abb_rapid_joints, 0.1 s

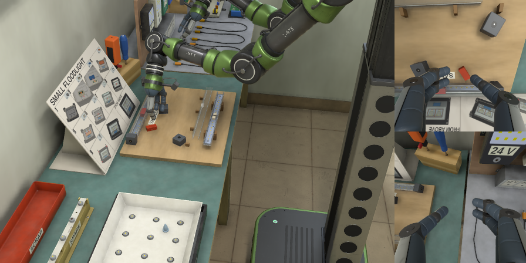R joints 29 15 94 -128 107 -124, 600 -359 181, 52 10 -85, 18 -98 0, 44, tips 0 -31 145, 12 30 146, -12 30 146. L joints -23 31 60 -38 -101 -78, 612 64 86, -1 -2 -100, 12 99 -2, 37, tips 0 27 145, 12 -27 147, -12 -27 146. Torso joints 755. Base. Camera 226 1437 1062, 14 -79 -60, -99 -17 0
T_ROB_R: MoveAbsJ [28.9,15.3,93.9,-127.7,107.4,-123.7], vmax, fine, tool0;
T_ROB_R: g_MoveTo 44.2;
T_ROB_R: Set_thumb [0.0,-31.1,145.0];
T_ROB_R: Set_index [11.5,30.3,146.3];
T_ROB_R: Set_middle [-11.5,30.1,146.3];
T_ROB_L: MoveAbsJ [-23.0,30.9,60.2,-37.6,-101.0,-78.0], vmax, fine, tool0;
T_ROB_L: g_MoveTo 37.4;
T_ROB_L: Set_thumb [0.0,27.4,144.9];
T_ROB_L: Set_index [11.5,-26.8,146.7];
T_ROB_L: Set_middle [-11.5,-27.4,146.3];
Set_torso [754.6];
Set_base [0.0,0.0,0.0];

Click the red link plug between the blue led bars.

T_ROB_R: g_MoveTo 44.4;
T_ROB_R: Set_thumb [0.0,-31.4,145.0];
T_ROB_R: Set_index [11.5,30.4,146.2];
T_ROB_R: Set_middle [-11.5,30.2,146.2];
T_ROB_L: MoveAbsJ [-21.2,34.4,53.2,-36.1,-100.1,-72.4], vmax, fine, tool0;
T_ROB_L: g_MoveTo 37.6;
T_ROB_L: Set_thumb [0.0,27.8,145.7];
T_ROB_L: Set_index [11.5,-27.6,146.3];
T_ROB_L: Set_middle [-11.5,-26.6,146.8];
Set_base [-0.1,0.0,0.0];
